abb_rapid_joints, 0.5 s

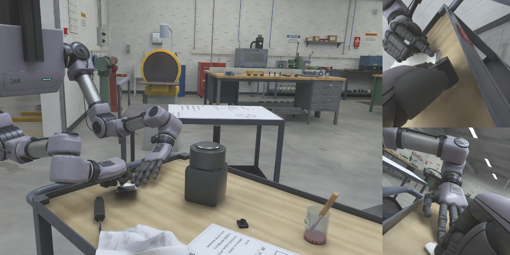R joints 35 -5 70 65 -90 -68, 575 -5 856, -3 55 -84, 13 83 54, 0, tips 21 44 80, 21 49 125, 5 43 75, -11 40 66, -27 38 60. L joints 30 -1 81 41 -92 -82, 595 134 816, 25 -10 -96, -5 99 -11, 43, tips 55 -91 68, 31 -146 94, 5 -153 102, -20 -145 97, -44 -122 85. Torso joints 409. Base. Camera 1282 -643 1267, -56 80 -23, 81 58 3
T_ROB_R: MoveAbsJ [34.7,-5.4,70.1,64.7,-90.4,-68.3], vmax, fine, tool0;
T_ROB_R: g_MoveTo 0.0;
T_ROB_R: Set_thumb [21.0,44.5,80.3];
T_ROB_R: Set_index [20.5,48.5,124.9];
T_ROB_R: Set_middle [5.0,43.4,74.6];
T_ROB_R: Set_ring [-11.3,39.8,66.4];
T_ROB_R: Set_little [-27.0,37.5,59.5];
T_ROB_L: MoveAbsJ [30.5,-1.5,81.0,41.0,-92.3,-81.6], vmax, fine, tool0;
T_ROB_L: g_MoveTo 42.9;
T_ROB_L: Set_thumb [54.9,-91.5,68.2];
T_ROB_L: Set_index [30.6,-145.6,94.3];
T_ROB_L: Set_middle [5.0,-153.2,101.9];
T_ROB_L: Set_ring [-20.1,-144.9,96.9];
T_ROB_L: Set_little [-44.3,-122.4,85.2];
Set_torso [408.9];
Set_base [0.0,0.0,0.0];

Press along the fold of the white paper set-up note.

T_ROB_R: MoveAbsJ [36.1,-7.2,67.9,63.1,-89.3,-68.8], vmax, fine, tool0;
T_ROB_R: Set_thumb [21.0,44.6,80.3];
T_ROB_R: Set_index [20.5,47.9,124.8];
T_ROB_R: Set_ring [-11.2,39.9,66.4];
T_ROB_L: MoveAbsJ [29.9,-2.2,81.5,38.2,-92.5,-81.6], vmax, fine, tool0;
T_ROB_L: g_MoveTo 42.8;
T_ROB_L: Set_thumb [56.3,-91.5,68.2];
T_ROB_L: Set_index [29.6,-140.8,100.2];
T_ROB_L: Set_middle [5.0,-159.1,94.7];
T_ROB_L: Set_ring [-20.4,-145.2,96.6];
T_ROB_L: Set_little [-44.8,-122.4,85.1];
Set_base [0.0,0.1,0.0];
